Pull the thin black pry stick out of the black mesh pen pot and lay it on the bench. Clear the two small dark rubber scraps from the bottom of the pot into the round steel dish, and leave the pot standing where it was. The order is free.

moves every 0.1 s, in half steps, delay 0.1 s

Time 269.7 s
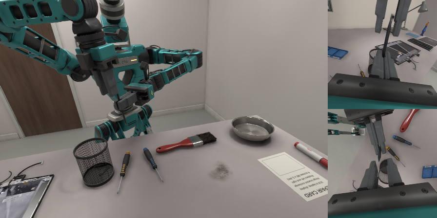C524 R462535373507599513584501446024e386483383 L462548373449509414414500551005e538531475

R516494524
R509498511
R501500504
hold
R500500500500500500476
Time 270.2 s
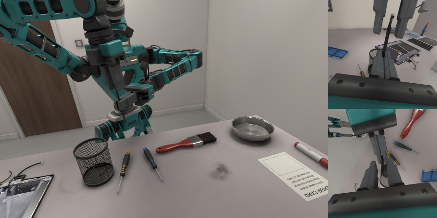C524 R463535375508599513584501446024e387481384 L462548373449509414414500551005e538531475

hold
hold
hold
hold
hold
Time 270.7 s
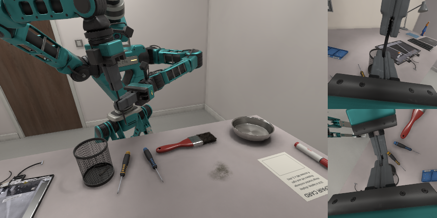C524 R463535375508599513584501446005e387481384 L462548373449509414414500551005e538531475

hold
hold
L500500500500500500515
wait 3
R493496488
R481488469
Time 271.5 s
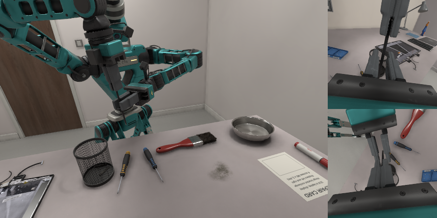C524 R463535375508599513584501446005e387482384 L462548373449509414414500551020e538531475

R468480446500502500500
R457474431498502501500
R451472421
R449474417496502501500e490516491
R451494423495502504500
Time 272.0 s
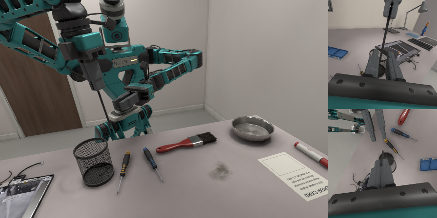C524 R452528357508599512583500445005e382485382 L462548373449509414414500551020e538531475

R460528432493500505500
R472560453491500506500
R486586476488502507500
R497592493488502507500
R503580501490500506500
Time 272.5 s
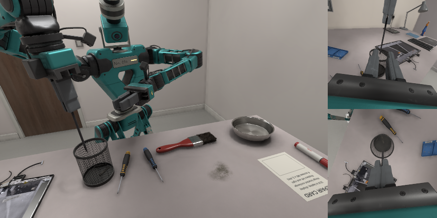C524 R444545344502600503583500444005e380491379 L462548373449509414414500551020e538531475

R501562502491500504500
R501546502493500503500
R499530498
R499518496
R495510493
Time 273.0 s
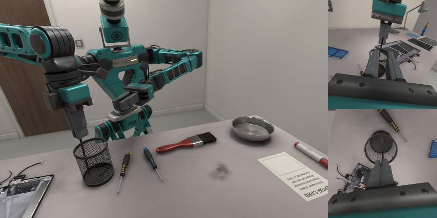C524 R445556344499600498583500444005e379494378 L462548373449509414414500551020e538531475

R494506491
R494502491
R494500491
R494500490
R493500488
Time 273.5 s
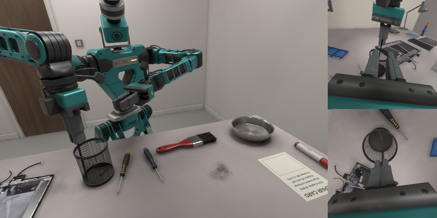C524 R443557342499600498583500444005e379494378 L462548373449509414414500551020e538531475

R492500486
R492500486
R493500488
R493500488
R492500486
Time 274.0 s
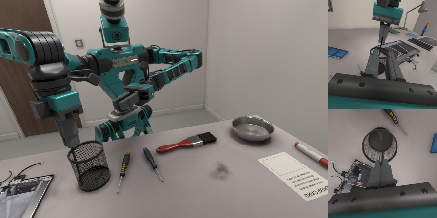C524 R441557338499600498583500444005e379495377 L462548373449509414414500551020e538531475

R492500486
R493498488
R493498488
R492500486
R492502486
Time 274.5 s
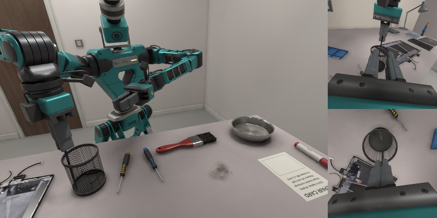C524 R439557334499600498583500444005e379496377 L462548373449509414414500551020e538531475

R494500490
R495500493
R499500498502500499500
R501500502504500499500
R503500501512500493500
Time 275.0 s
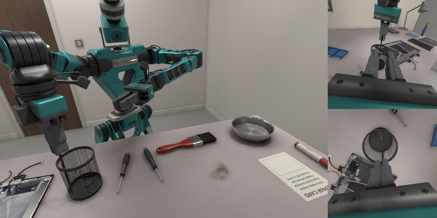C524 R438557333500600499583500444005e379496377 L462548373449509414414500551020e538531475

R501500493523500487500
R500502489526498483500
R503504492520496485500
R504504499512498493500
R503502501506498498500
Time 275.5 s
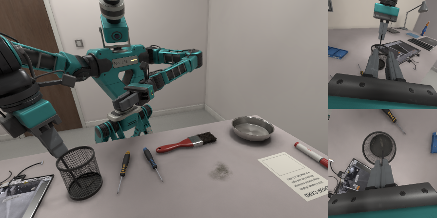C524 R438557331511598518584500445005e381500374 L462548373449509414414500551020e538531475

hold
hold
R498504494506498498500
R497508488510496494500
R497508486510496494500
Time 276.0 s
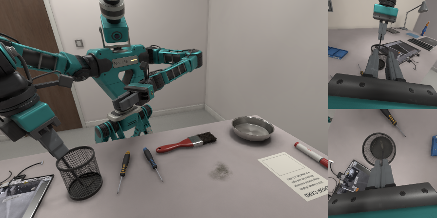C524 R438558330513597522585501447005e383501373 L462548373449509414414500551020e538531475

R496506491509498494500
R500504500507500495500
R502502506506500498500
R503498507504502499500
R500496506504504499500
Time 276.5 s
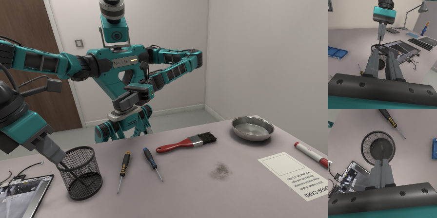C524 R438559330517594529585501447005e385503372 L462548373449509414414500551020e538531475

R498492505504508499500
R497488503504510499500
R499484507503508497500
R499484509505506496500
R507480517507508495500
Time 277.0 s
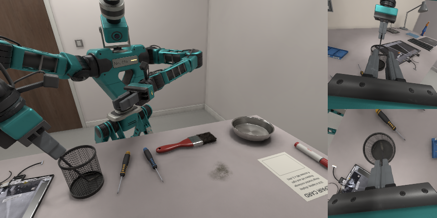C524 R438556331521593531581501442005e382502373 L462548373449509414414500551020e538531475

R514476524507508495500
R512482523507504497500
R508492514506502498500
R506498509
R505498507501500497500
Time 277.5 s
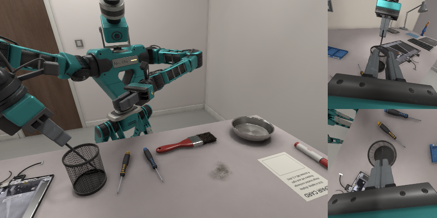C524 R440552336525590535579502438005e380502374 L462548373449509414414500551020e538531475

hold
hold
hold
R501500504
R502500506
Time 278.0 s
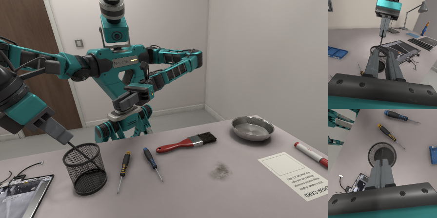C524 R441552337526590535579501438005e379502374 L462548373449509414414500551020e538531475

R503500507
R504500509
R504500511e493508499
R506502510
R503502507
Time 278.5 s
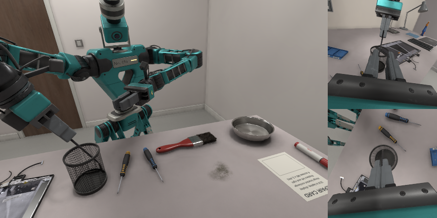C524 R442551339526590535579501438005e378503375 L462548373449509414414500551020e538531475

hold
R500502500
hold
hold
hold
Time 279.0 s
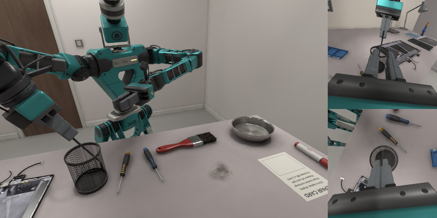C524 R442551340526590535579501438005e378503375 L462548373449509414414500551020e538531475

hold
R503502501
hold
R501500502
R501500502
hold
R500498500
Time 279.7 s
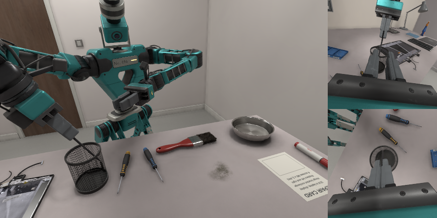C524 R442551340526590535579501438005e377503375 L462548373449509414414500551020e538531475

hold
R500496500
R498496494
R494500490
R494508491
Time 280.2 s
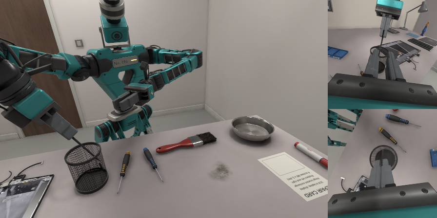C524 R442551339526590535579501438005e378502375 L462548373449509414414500551020e538531475

R496512495
R497508497
hold
hold
hold
R509512501497498503500
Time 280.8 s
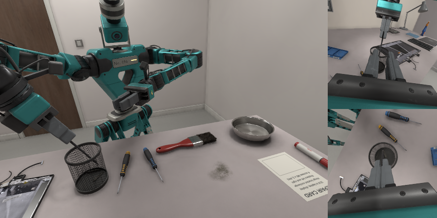C524 R441552338526590535579501438005e378503374 L462548373449509414414500551020e538531475

R517524500493496505500
R520526503490492508500
R519522505486490508500
R517516506488488507500
R511512506491484506500
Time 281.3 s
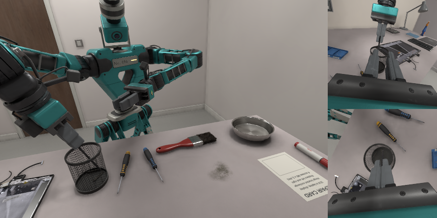C524 R445558339518594528583501444005e382501374 L462548373449509414414500551020e538531475

R507508506494478502500
R503502507496474501500
R499498507496470501500
R496500506498466501500
R495500504500464500500
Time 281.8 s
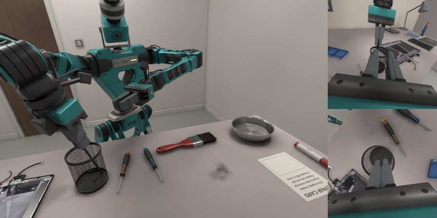C524 R446559341509596527594501465005e385500373 L462548373449509414414500551020e538531475

R496500501500464500500
R496500501500466500500
R498500501500468500500
R501500502500470500500
R503500501500474500500
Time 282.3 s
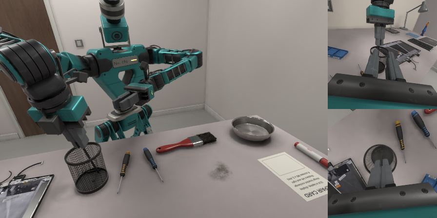C524 R446559341500596529600501498005e389500372 L462548373449509414414500551020e538531475

R503494501498480501500
R504490499496486500500
R501490487496490500500
R498494473496494500500
R497500467496498500500
